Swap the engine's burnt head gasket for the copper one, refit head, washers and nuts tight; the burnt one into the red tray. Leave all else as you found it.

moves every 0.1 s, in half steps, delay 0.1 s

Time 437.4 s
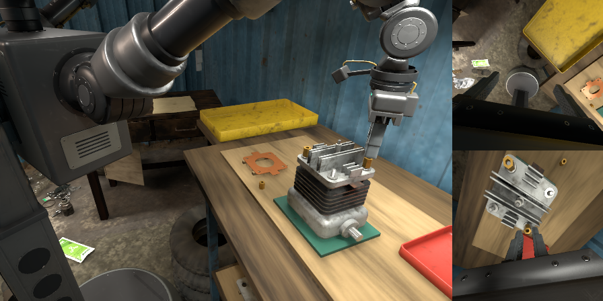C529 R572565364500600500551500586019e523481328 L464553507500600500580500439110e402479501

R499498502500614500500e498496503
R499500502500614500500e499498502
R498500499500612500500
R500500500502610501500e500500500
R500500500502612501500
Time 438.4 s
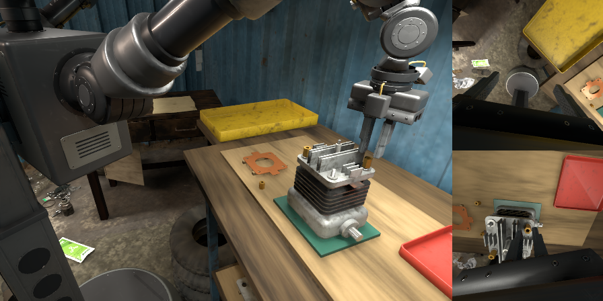C529 R572565364500600500556500417019e523481328 L464553507500600500580500439110e402479500

R500504500500604500500e501502498
R499518502500568500500
R497532501e507512497
R497526501
hold
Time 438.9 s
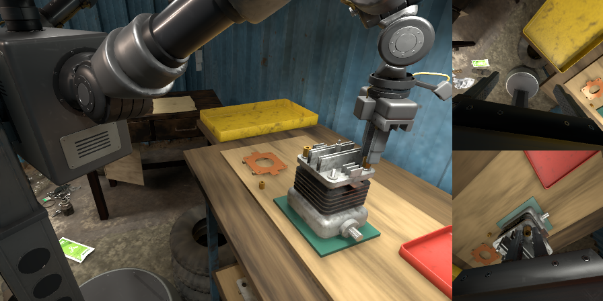C529 R572569364500600500499500400019e524482328 L464553507500600500579500439110e402479501

R499502502500500500500
R499500502500500500481
hold
hold
hold
hold
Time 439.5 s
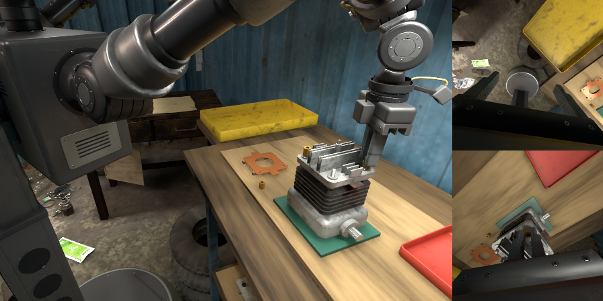C529 R572570364500600500499500400013e524483327 L464553507500600500580500439110e402479501

hold
R500500500500456500500
R500500500500410500500
R500498500500390500500
R500498500500390500500
R500500500500388500500e488474519
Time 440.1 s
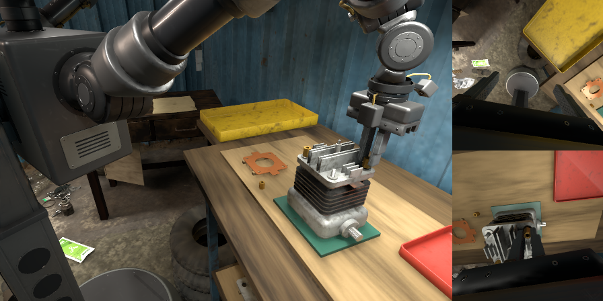C529 R572570364500600500556500417013e523481329 L464553507500600500580500439110e402479501

R500500500500386500500
R500500500500388500500
R499500502500388500500
R499500502500388500500
R499500502498386499500
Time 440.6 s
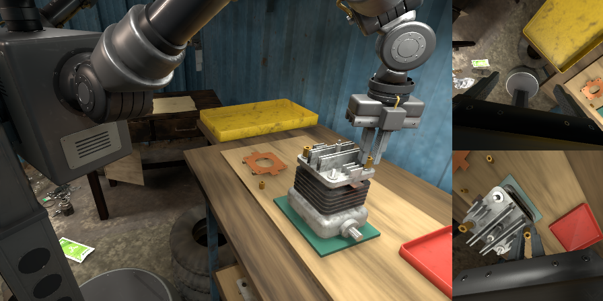C529 R572570364500600500600500502013e521475333 L464553507500600500580500439110e402479501

R499500502498386499500
R499500502500388500500
R499498502500388500500e494490513
R499498502500388500500
R499500502500386500500e499498502
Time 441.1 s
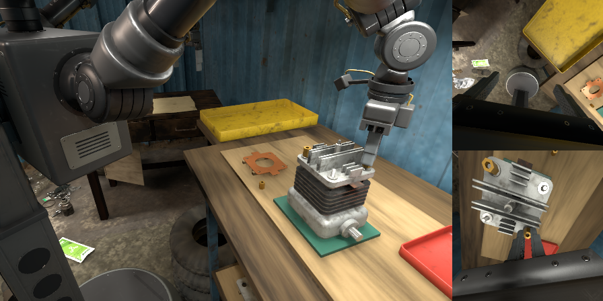C529 R572570364500600500551500586013e519471338 L464553507500600500580500439110e402479501

R499500502500386500500e502502497
R500500500500388500500e502502497
R500500500500388500500e500500500
R500500500500386500500e499498502
R500500500500388500500e500502496
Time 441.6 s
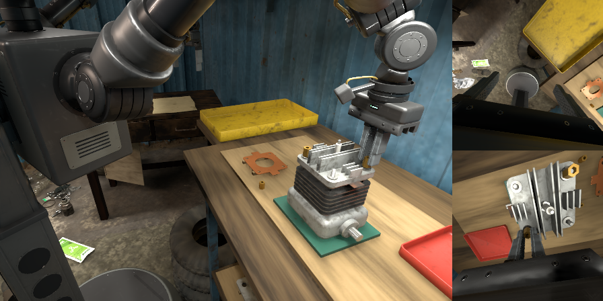C529 R572570364500600500455500589013e519470339 L464553507500600500580500439110e402479501

R500498500500388500500
R500498500500388500500e500500500
R500498500498388499500e499502497
R500498500500388500500e500504496
R500500500500386500500e499498502
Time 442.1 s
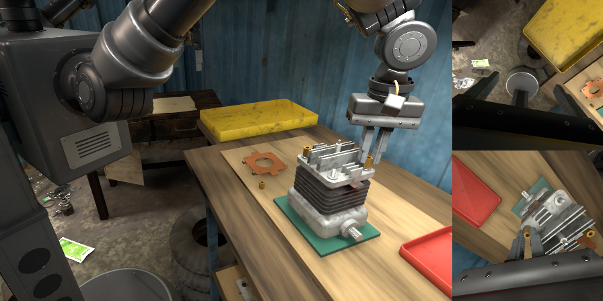C529 R572570364500600500400500509013e519470339 L464553507500600500580500439110e401479501

R500500500500394500510e500500500
R500500500500432500506
R500500500500474500500
hold
R498496499
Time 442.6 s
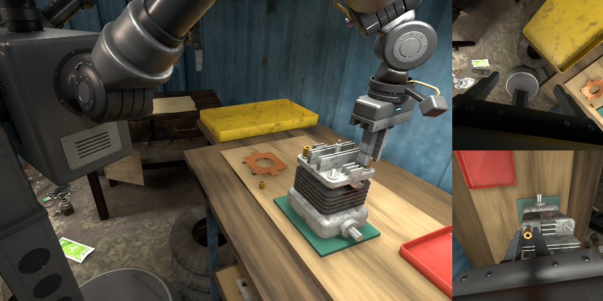C529 R572570364500600500413500451019e519470339 L464553507500600500580500439110e402479500

R498482499
R499468502500508500500
R499474502500544500500
R499490502500584500500
R500500500500608500500
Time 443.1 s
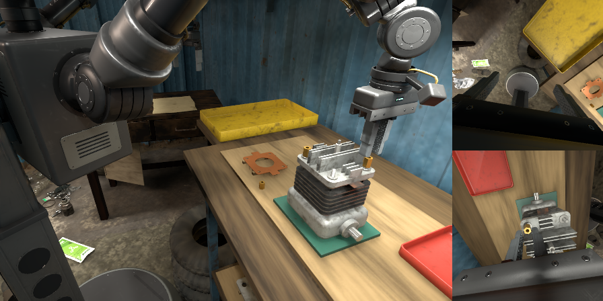C529 R572565364500600500405500470019e517469339 L464553507500600500580500439110e402479500

R501502498500614500500
R501500498500614500500
R500498500500614500500
R497498501500614500500
R497500501500614500500
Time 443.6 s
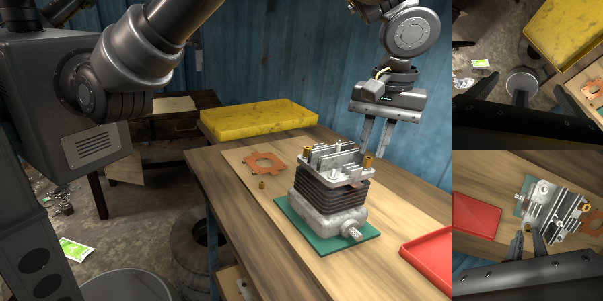C529 R572565364500600500423500564019e519474333 L464553507500600500580500439110e402479500

R500500500500612500500
R500500500500612500500
R500500500500612500500
R500500500500612500500
R500500500500612500500e505508496
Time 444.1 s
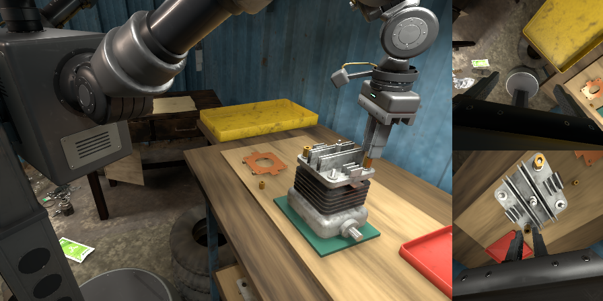C529 R572565364500600500513500599019e522479329 L464553507500600500580500439110e402479500

R500500500500614500500
R498500499500612500500e500496504
R497500501500612500500
R498498499500612500500e500496504
R500498500500614500500e501498503
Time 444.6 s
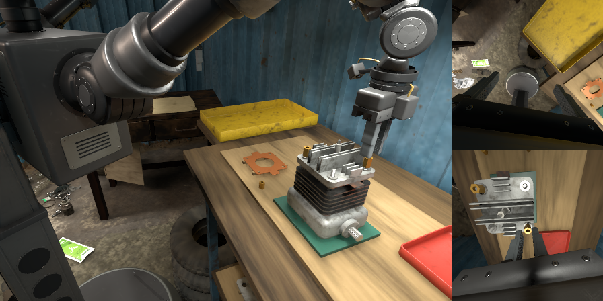C529 R572565364501600500591499542019e523481328 L464553507500600500580500439110e402479501

R500500500500614500500
R499500502500612500500e502500501
R500500500502614501500e499496502
R500498500502612501500e497494505
R500500500500612500500
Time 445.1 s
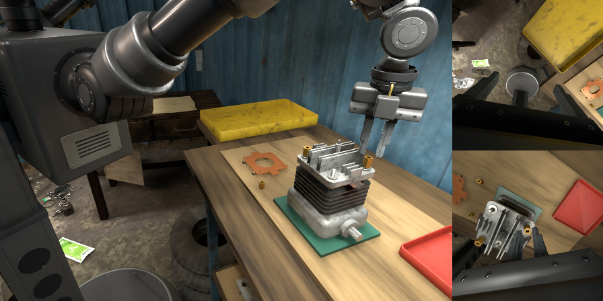C529 R572565364500600500584500446019e523480328 L464553507500600500580500439110e402479501

R500500500500612500500e499498502
R498500499500614500500
R498502499500604500500
R499516502500568500500
R499530502
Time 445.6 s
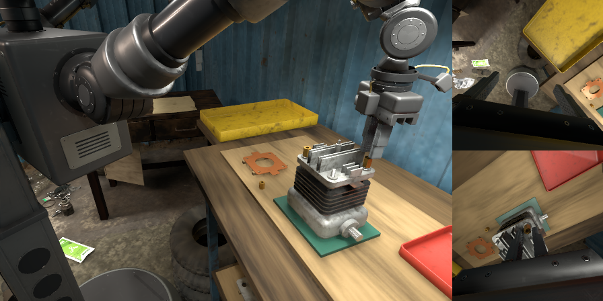C529 R572566364500600500504500400019e523482327 L464553507500600500580500439110e402479501

R500528500
R500514500500500500481
hold
hold
hold
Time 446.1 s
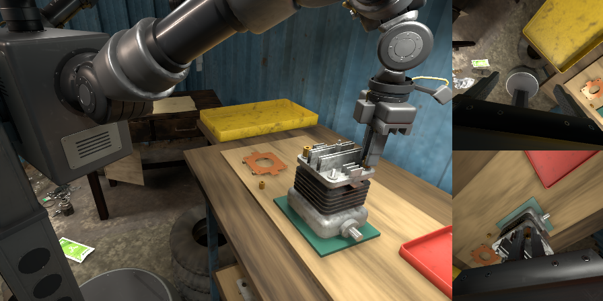C529 R572570364500600500498500400013e525485326 L464553507500600500580500439110e402479501

hold
hold
R499498502500454500500e493484507
R499498502500410500500
R499498502500390500500
R498498499500388500500
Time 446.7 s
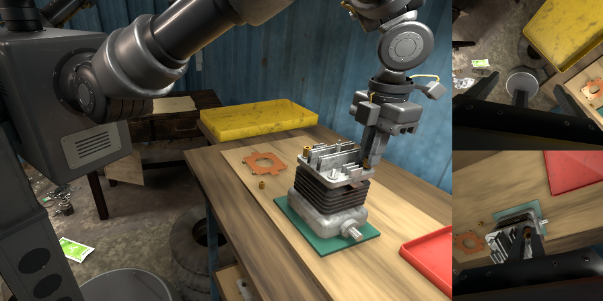C529 R572570364500600500538500407013e524483328 L464553507500600500580500439110e402479501

R498498499500386500500
R498498499500386500500
R498498499500386500500
R498498499498388499500e488472523
R500498500498386499500
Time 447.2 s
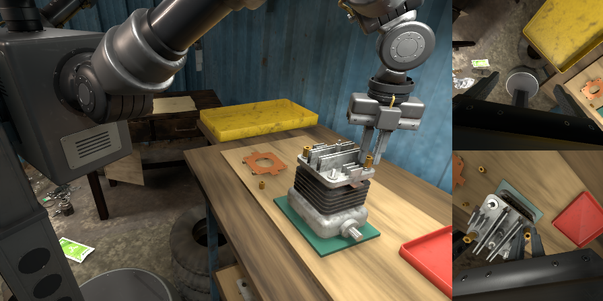C529 R572570364500600500598500483013e522478331 L464553507500600500580500439110e402479501

R500498500500386500500
R500498500500388500500
R500498500498390499500
R500498500498388499500
R500498500500388500500e494488513
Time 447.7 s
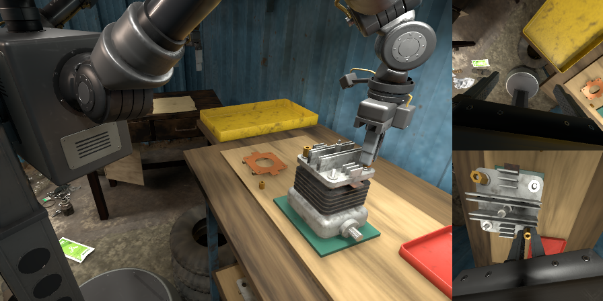C529 R572570364500600500567500574013e520472336 L464553507500600500580500439110e402479500

R500498500500386500500
R500498500500386500500e499496502
R500498500500388500500e499500497
R500498500500388500500e500502496
R500498500501386498500
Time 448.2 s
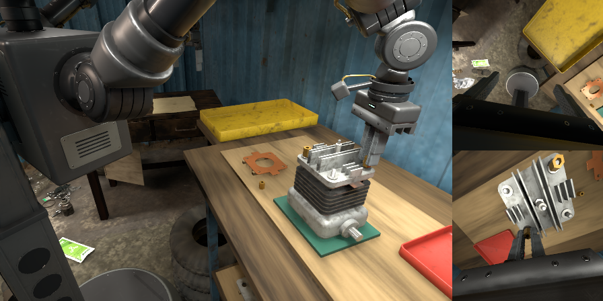C529 R572570364500600500474500596013e519470338 L464553507500600500579500439110e402479501

R500498500500388500500e497498501
R500498500500388500500e500504496
R500498500500386500500e499502497
R499498502500388500500e500498500
R499498502500388500500e499496502
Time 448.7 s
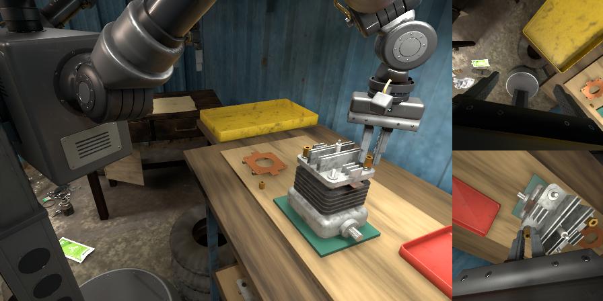C529 R572570364500600500404500529013e519470339 L464553507500600500580500439110e402479500

R499498502500388500500e499500497
R499498502500394500510
R499498502500432500506
R499498502500472500500
hold
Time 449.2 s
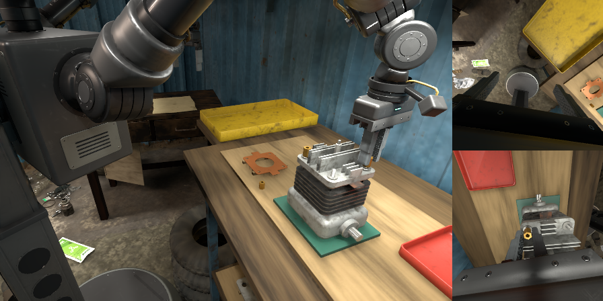C529 R572569364500600500413500451019e518469340 L464553507500600500580500439110e402479501

R500496500
R501484498e494498494
R500470500500508500500e494500484
R498476499500544500500e500510474
R498490499500586500500e507518474
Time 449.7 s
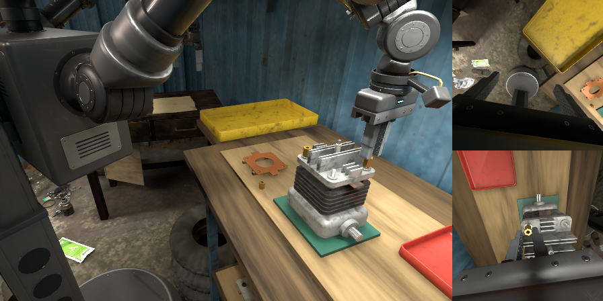C529 R572565365500600500410500455019e518469339 L464553507500600500580500439110e402479500

R500500500500608500500
R500502500500612500500
R500500500500612500500
R500498500500614500500
R500498500500614500500
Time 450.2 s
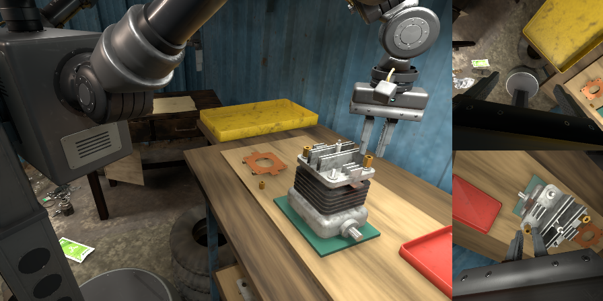C529 R572565364500600500412500547019e520474333 L464553507500600500580500439110e402479501

R498500499500612500500
R497502501500612500500e508516488
R499500502500612500500
R500500500500612500500
R500498500500614500500
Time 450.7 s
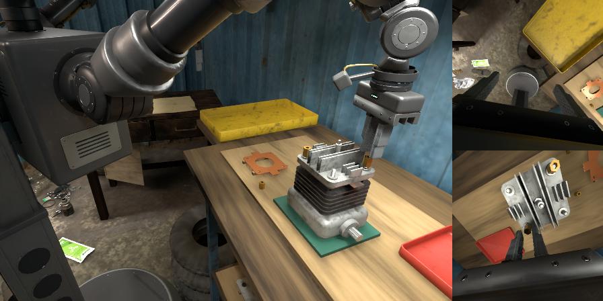C529 R572565364500600500493500600019e522479329 L464553507500600500580500439110e402479501

R500500500500614500500e504506498
R500500500500612500500e497492505
R499500502500612500500
R497498501500612500500e499498502
R498500499500614500500
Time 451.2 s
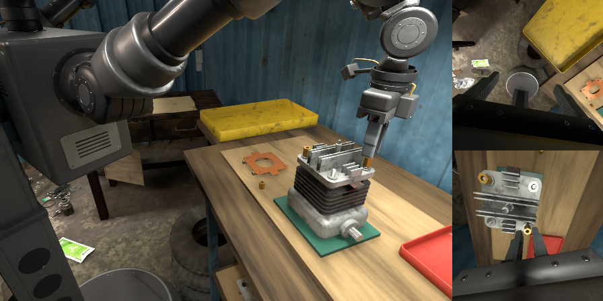C529 R572565365500600500580500560019e523481328 L464553507500600500580500439110e402479501

R501500498500614500500e497494505
R500500500500614500500
R500498500500612500500e499496502
R499500502500612500500e500498500
R498500499500612500500e498494503
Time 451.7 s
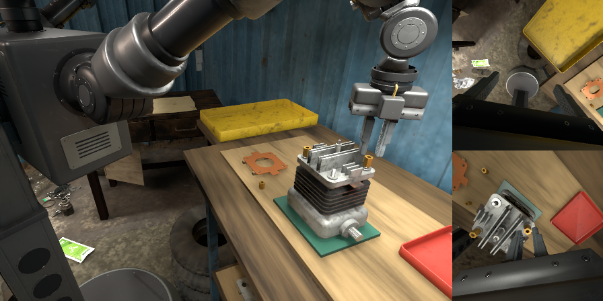C529 R572565364500600500593500464019e523481328 L464553507500600500580500439110e402479500

R498500499500612500500e498500499
R500498500500612500500e499504497
R500498500501614498500e500500500
R500502500500606500500
R500516500500570500500
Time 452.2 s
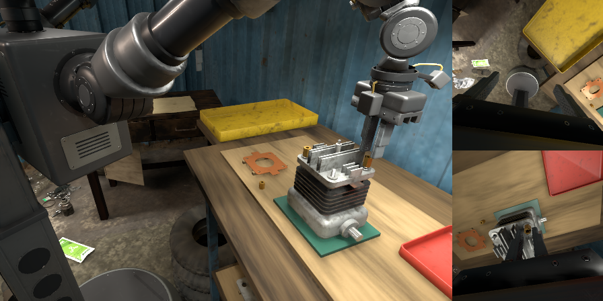C529 R572565364500600499520499402019e523481328 L464553507500600500580500439110e402479500

R500530500
R499524502
R499510502
hold
R497498501501500498481
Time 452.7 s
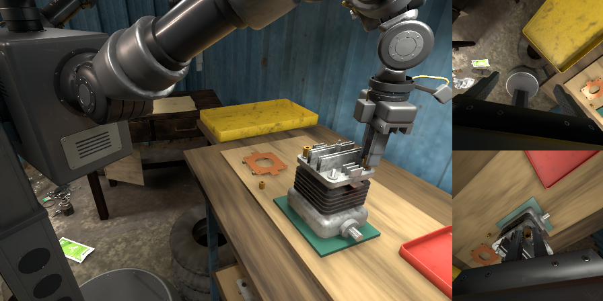C529 R572569364500600499499499400019e525484327 L464553507500600500579500439110e402479501

hold
hold
hold
hold
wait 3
R500498500499456502500
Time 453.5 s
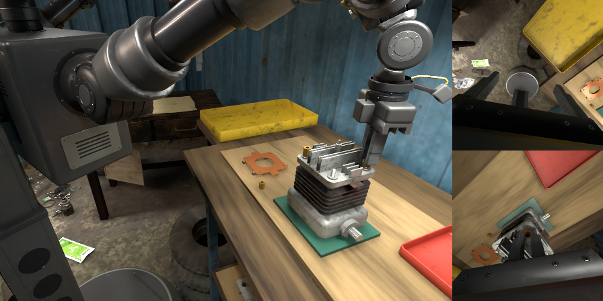C529 R572569364501600500499500400013e524484326 L464553507500600500580500439110e402479501

R500498500499410502500e493478515
R500498500500388500500
R500498500500388500500
R500498500500386500500
R500498500500388500500e489474521
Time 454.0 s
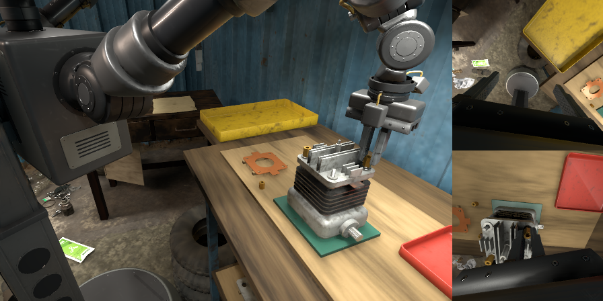C529 R572569364500600500572500430013e523480329 L464553507500600500580500439110e402479501

R500498500498388499500
R500498500498388499500
R500498500500386500500
R500498500500388500500
R500498500498388499500
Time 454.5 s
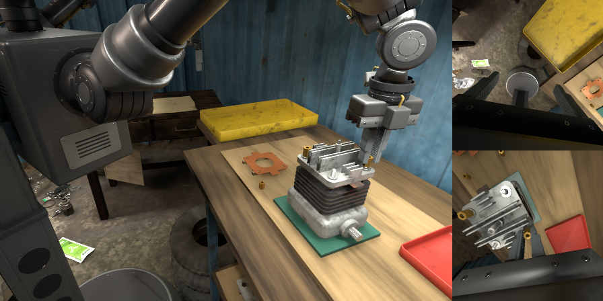C529 R572569364500600500597500523013e520474334 L464553507500600500580500439110e402479501

R500498500498388499500
R500498500500386500500
R500498500500386500500e494490513
R500498500498388499500e500500500
R500498500500386500500
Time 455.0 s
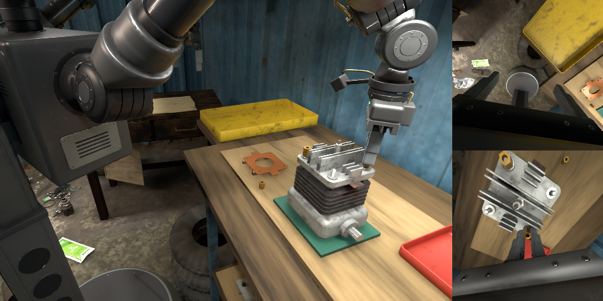C529 R572569364500600500533500594013e519470339 L464553507500600500580500439110e402479500

R500498500500386500500e500498500
R500498500500388500500e498500499
R500498500500388500500e500502496
R500498500501388498500
R500498500500386500500e498498499
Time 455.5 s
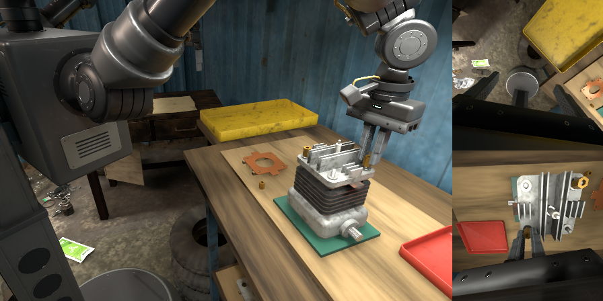C529 R572569364500600500438500578013e519470339 L464553507500600500580500439110e402479501

R500496500500388500500e500502496
R500494500500388500500e498500496
R500492500500386500500e498498499
R499492502500388500500e497498501
R499490502500396500500e499500497
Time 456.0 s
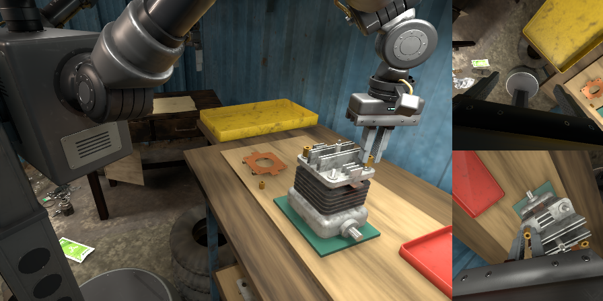C529 R572569364500600500401500489013e519470338 L464553507500600500580500439110e402479501

R498496499500432500500
R500500500500472500500
hold
hold
hold
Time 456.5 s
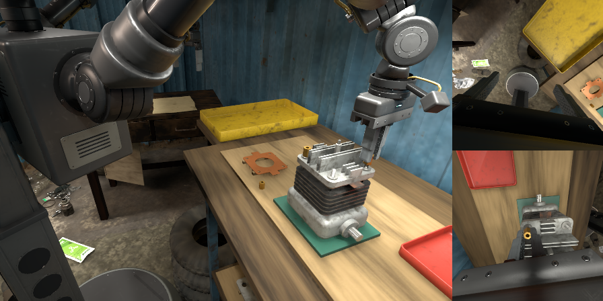C529 R572568364500600500413500451013e518470338 L464553507500600500579500439110e402479501

R498488499
R498476499
R500470500
R498472503500502500500e493496496
R494482520500510500500e503506492
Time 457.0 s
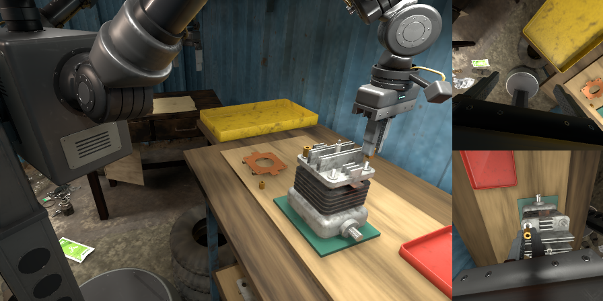C529 R572564364500600500413500451013e517468339 L464553507500600500580500439110e402479501

R487494539500522500500e509508501
R475500565500538500500
R462500585500550500500
R453498593500556500500
R444500592502558501500e519514519
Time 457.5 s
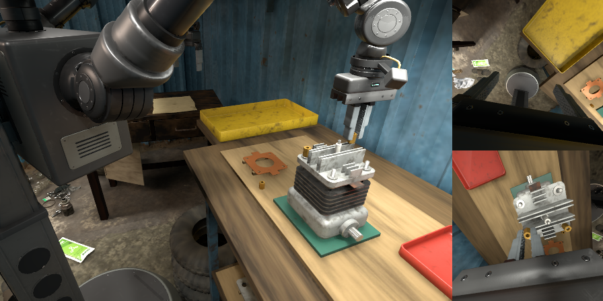C529 R566562379501600499402500479013e518469340 L464553507500600500579500439110e402479501

R440502587502562501500e521518516
R440508583502566501500
R442526579502578501500
R447544573502590501500
R460566555502600501500
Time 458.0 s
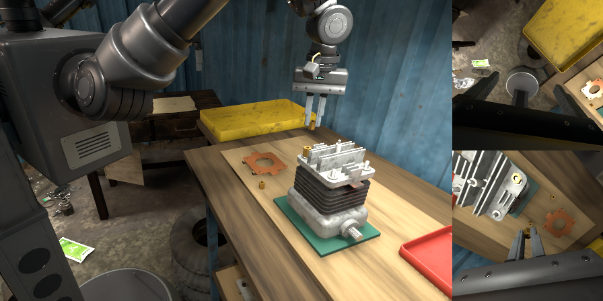C529 R552566401500600500408500540013e523472348 L464553507500600500579500439110e402479500

R475584536500604500500
R488598516502604501500
R495604504503604499500
R500606500501602498500
R498602499500598500500
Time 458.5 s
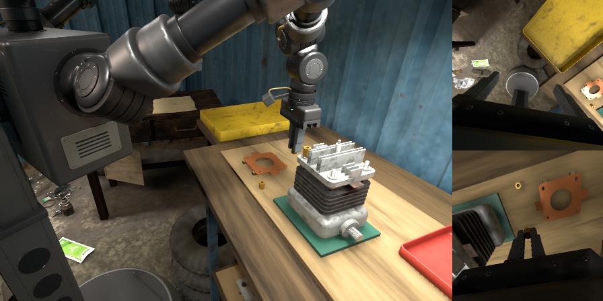C529 R547589408500600500475500597013e533484356 L464553507500600500579500439110e402479501

R500592500500584500500
R500576500501566498500e522544521
R501554498501540498500
R498532499501516498510
R498514499
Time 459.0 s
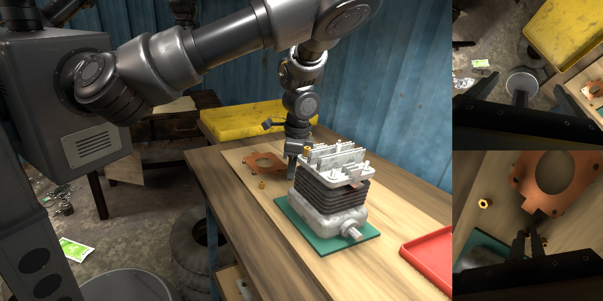C529 R547609408500600500533500595013e540497362 L464553507500600500580500439110e402479501

R498504499
R500500500500500500500
hold
hold
R500498500
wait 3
R500480500500506500500
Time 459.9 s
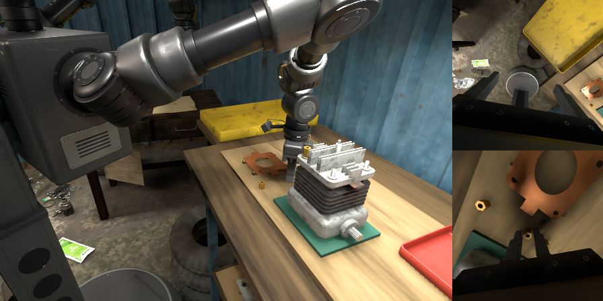C529 R547610408501600500533500594023e541498362 L464553507500600500580500439110e402479501

R500456500500516500500
R499428502500546500500
R497408501500576500500
R498398499500594500500
R499396497500602500500
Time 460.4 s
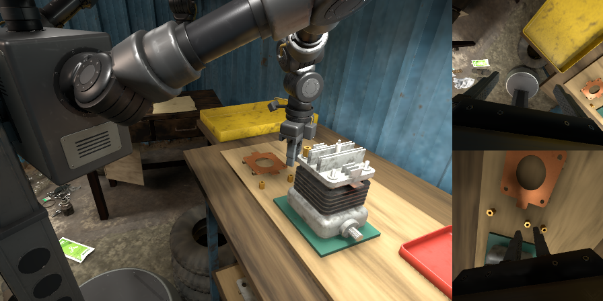C529 R547594408501600500567500575023e538491357 L464553507500600500580500439110e402479501

R500400493499604502500
R500406486499606502500
R498418470500608500500
R496434455500606500500
R496452436500606500500e473486435
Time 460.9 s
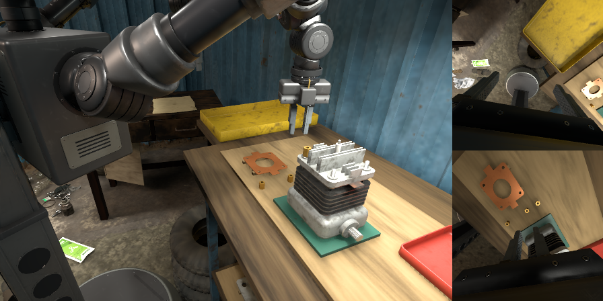C529 R547571403501600500600499491023e531482348 L464553507500600500580500439110e402479501

R496468421499606502500e464482430
R494484409499604502500e458484424
R494494406500600500500e461494420
R494498420500580500500e462492438
R495500440499556502500e469492459
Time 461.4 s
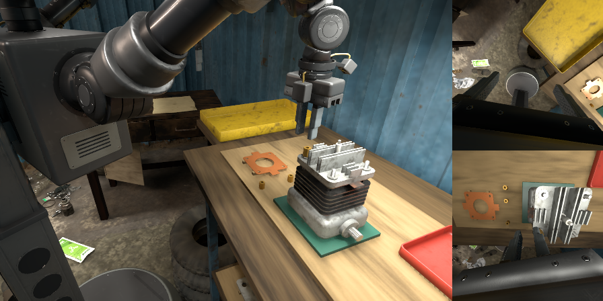C529 R545565382500600501554500416023e521479328 L464553507500600500580500439110e402479501

R499500468497530501500
R499500490498510499500
R500500500
hold
hold
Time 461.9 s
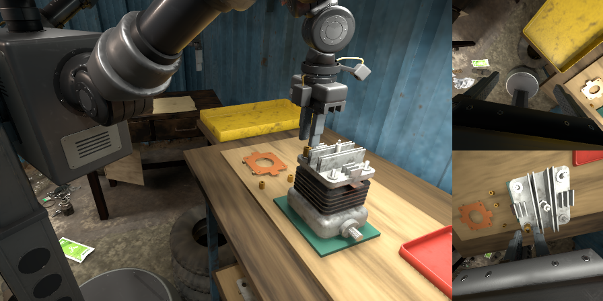C529 R545565376500600500536500407023e517478322 L464553507500600500580500439110e402479501

R500510500
R499522502
R499528502
R500528500499500502477
R501516498
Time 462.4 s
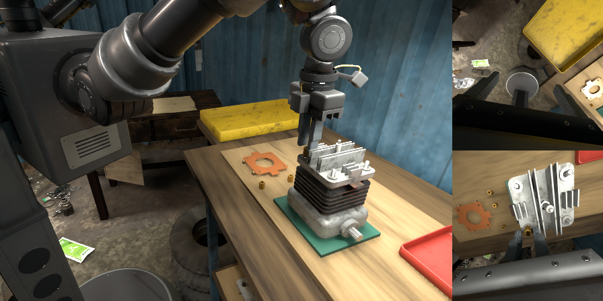C529 R545569376500600500537500407023e519480323 L464553507500600500580500439110e402479501

R500506500
hold
hold
hold
R500504500500458500500
R500504500500414500500
